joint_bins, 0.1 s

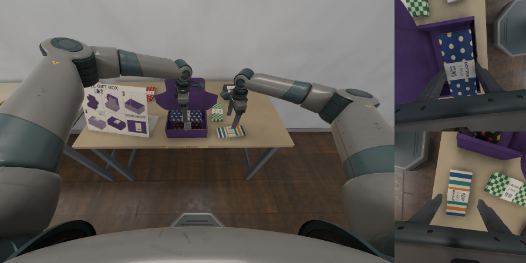R joints 78 35 -88 90 80 -85 -41, 657 -202 117, 0 1 -100, 99 11 0, 93. L joints 97 17 -113 82 99 -70 -27, 668 63 148, 0 1 -100, -100 0 0, 74. Torso joints 767. Base. Head 0 52. Camera 133 -2 685, 61 0 -79, 0 -100 0

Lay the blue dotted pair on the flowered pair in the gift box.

128 128 128 128 128 128 128 185 128 128 128 129 127 129 130 145 128 128 128 128 128 128
